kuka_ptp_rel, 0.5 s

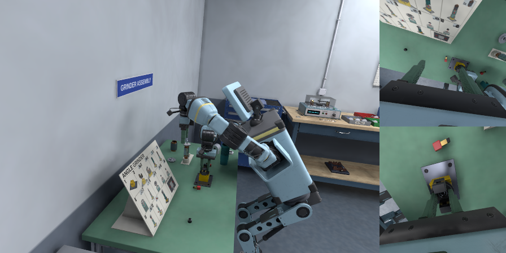R joints 124 -13 -82 81 -92 98 4, 416 155 83, 0 0 -100, 100 -2 0, 28. L joints 167 44 -106 82 -62 109 41, 522 311 315, -1 1 -100, 6 -100 -1, 84. Torso joints 290. Base. Camera 293 1482 755, 17 -94 -30, -98 -19 7

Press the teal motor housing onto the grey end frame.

R: PTP_REL {A1 11.62, A2 8.86, A3 1.11, A4 5.30, A5 12.42, A6 1.09, A7 -1.55}
L: PTP_REL {A1 0.19, A2 -0.24, A3 0.11, A4 -0.18, A5 0.17, A6 0.22, A7 0.16}
L: GRIP(77.6)
SET_torso({t1 -1.7})
